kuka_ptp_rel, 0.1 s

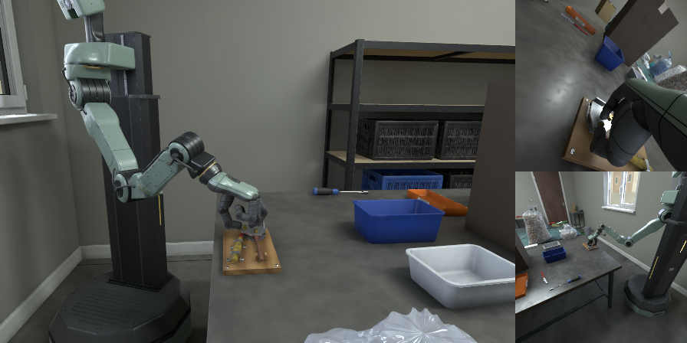R joints -63 39 85 23 -85 -34, 318 672 31, 5 14 -99, -20 97 12, 6, tips 23 38 129, 24 73 130, 8 52 82, -14 50 73. Torso joints 415. Base. Camera 1058 903 361, -94 -26 -22, -26 96 1

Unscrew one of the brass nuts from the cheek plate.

PTP_REL {A1 -1.44, A2 -1.27, A3 2.17, A4 -5.54, A5 1.05, A6 8.22}
GRIP(5.1)
SET_ring({ring_x 1.0, ring_y -0.5, ring_z 1.6})
